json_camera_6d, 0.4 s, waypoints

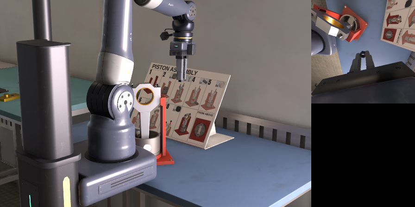R 89 -95 1707, -3 99 16, 44 -13 89, 16. Base. Camera 624, 0 -97 -25
{"arm": {"position": [0.089, -0.095, 1.707], "rotation": [-0.900, -0.096, 0.425, 0.435, -0.132, 0.891], "gripper": 0.016}, "base": [0.000, 0.000, 0.000]}

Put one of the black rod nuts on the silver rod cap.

{"arm": {"position": [0.001, -0.109, 1.685], "rotation": [-1.000, -0.008, 0.013, 0.014, -0.245, 0.969], "gripper": 0.000}, "base": [0.000, 0.000, 0.000]}
